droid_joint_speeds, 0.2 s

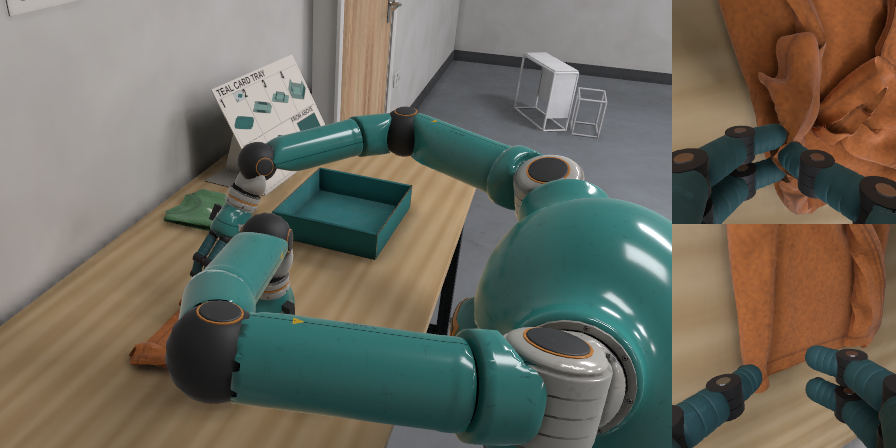R joints 102 61 -75 84 99 -57 -38, 640 -124 887, 26 40 -88, 9 89 44, 27, tips 0 -23 145, 12 22 147, -12 21 147. L joints 114 47 -84 106 -84 77 -25, 454 28 869, -1 -6 -100, -30 -95 6, 0, tips 0 5 142, 12 -7 145, -12 -6 144. Torso joints 406. Base. Camera 157 742 1548, 24 -84 -48, -96 -29 3

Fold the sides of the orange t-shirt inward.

[-0.01, 0.01, 0.00, 0.00, 0.01, 0.00, -0.01, 0.79, 0.000, 0.000, 0.000, 0.000, 0.000, 0.000, 0.000, 0.000, 0.000, 0.17, -0.31, -0.12, -0.15, -0.06, 0.23, 0.32, 1.00, 0.000, 0.000, 0.000, 0.000, 0.000, 0.000, 0.000, 0.000, 0.000, 0.000, 0.000, 0.000, 0.00]
